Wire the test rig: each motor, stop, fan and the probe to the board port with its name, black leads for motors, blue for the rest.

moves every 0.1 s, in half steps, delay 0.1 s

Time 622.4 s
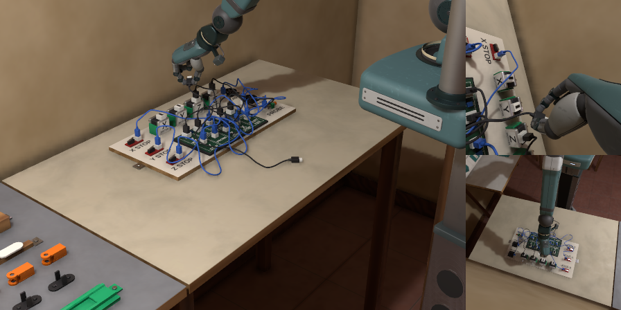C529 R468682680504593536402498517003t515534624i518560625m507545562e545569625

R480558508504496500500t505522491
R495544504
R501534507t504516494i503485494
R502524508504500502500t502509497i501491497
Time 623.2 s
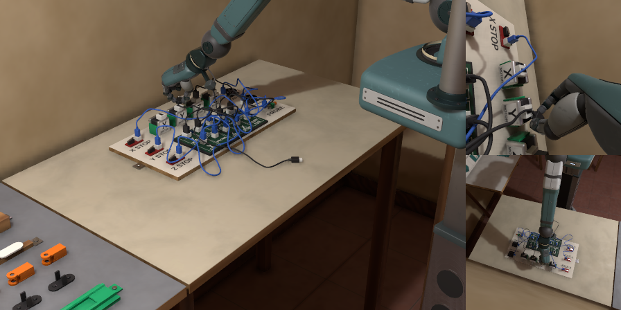C529 R462697685502590544400498509005t516533624i516560625m507545562e541586627

R501520498t503518494i503484494
Rt504520493i503482493
R501504498t504522492i504479492
R501494498t504523491i504479491
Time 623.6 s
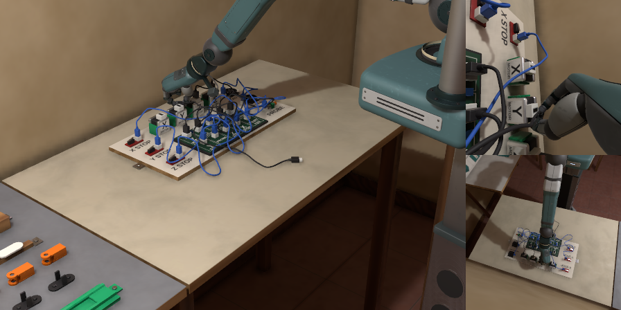C529 R462699685500587549400498504004t515534624i516560624m507545562e541588627

R502482496497502501500i504478491
R504474493491510504500
R508470489484518509500
R508474489480524512500t505515495i495483493
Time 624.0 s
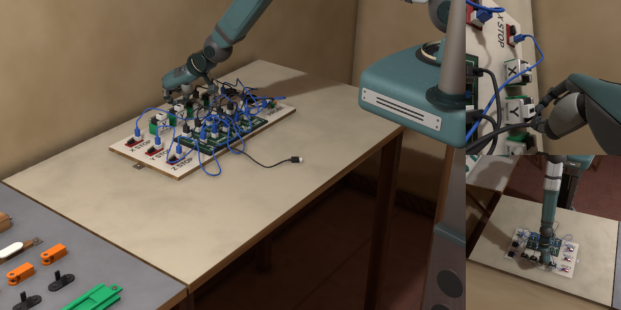C529 R462697684501588547400497507002t515535623i523559625m507545562e541585627

R505480491479526514500t507508498i493490496
R501486494478526516500i494490496
R501490494478526516500i500491497
R500492496480526516500
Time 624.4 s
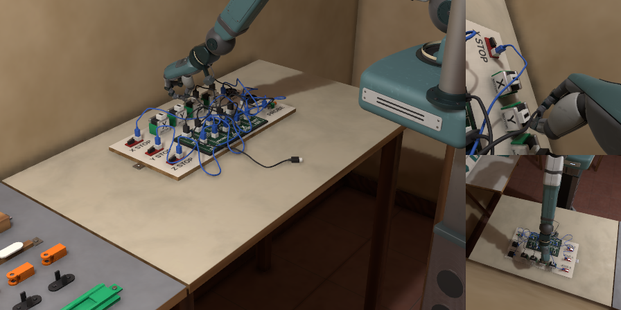C529 R463693682499594533404490525005t518533624i516560625m507545562e542580626

R497494496480526516500
R496498495482524517500
R496500495481524519500
R498500495481524519500t500511497i501492497
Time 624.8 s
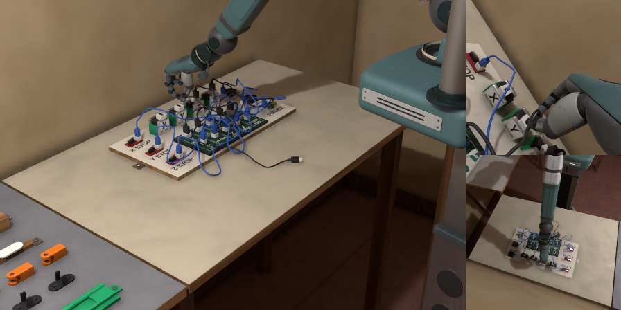C529 R462692680492598520411484543005t520533624i516560625m507545562e542579626

R498500495482524520500
R498500495484522521500
R498502495486520518500t499510497i501491497
R499500497492512511500
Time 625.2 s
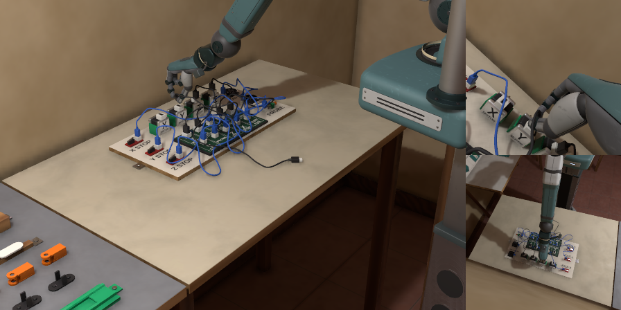C529 R462692679480598510423478560004t519533624i516560625m507545562e542579627

Rt497510497
hold
hold
hold
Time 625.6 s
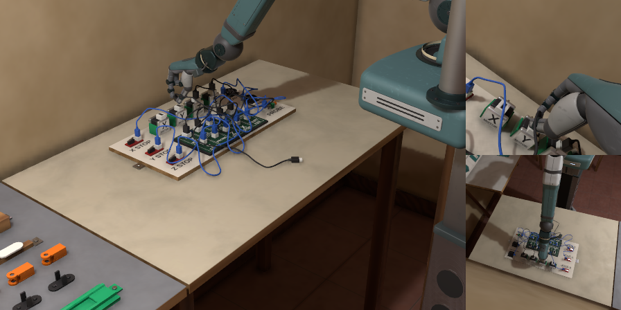C529 R461692678476597507427477565004t517533624i516560625m507545562e542579627

R500506500
R498510499t500509498i501493498
R498510499t500508498
R500506500t500507498i501494498
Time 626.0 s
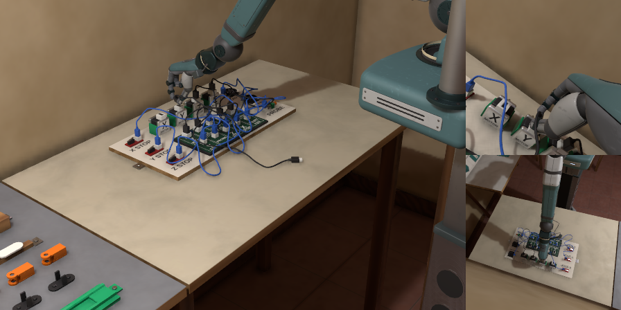C529 R461693678476597507427477564005t515533624i516560625m507545562e542580627

R505504496
R507504495i501494499
R503502499m500500501
R497502505
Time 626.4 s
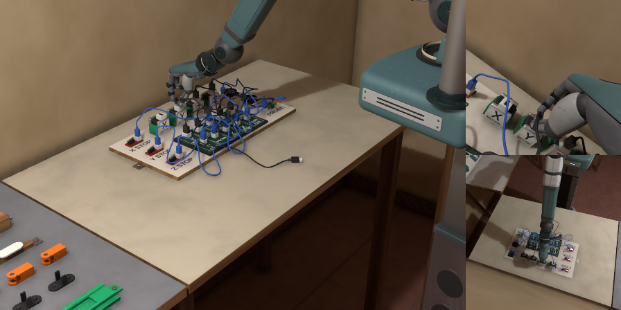C529 R462694677476597507427477564005t515533624i516561625m507545562e542580627

R501502503
R508502498m500499501
R507504499t501508498i501492498
R501504503t501509498i501490497
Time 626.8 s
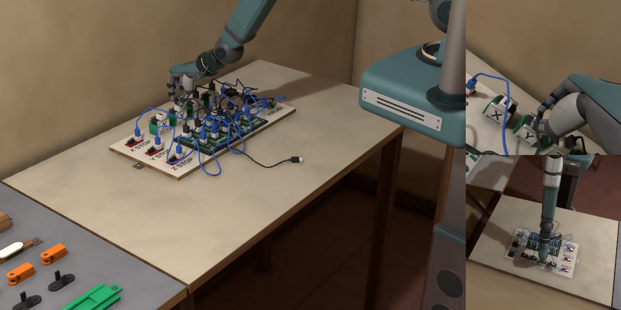C529 R462694677476597507427477564005t515534624i516561625m507545563e542580627

Rt501511497i501489496m500500499
R501504503t502512497i502487496
Rt502514496i502486496m500501499
Rt502515495i502486495
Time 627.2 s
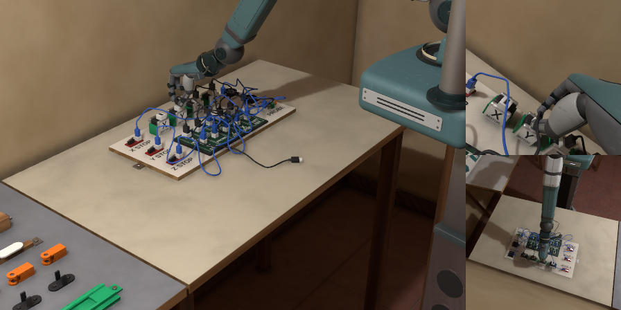C529 R462694678476597508427477564004t515534624i516560625m507544563e542581627

hold
R503506504497500496500
R503506504496502495500
R504504505495502493500
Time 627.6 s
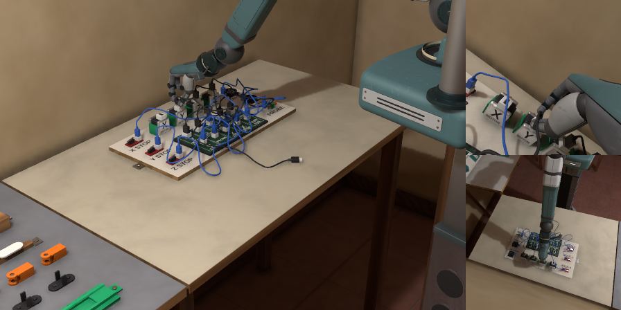C529 R462694678476597507427477564004t515534624i516561625m507545563e542581627

R505502507493502492500
R504502509492502489500
R502504510491502486500
R502504510491500486500
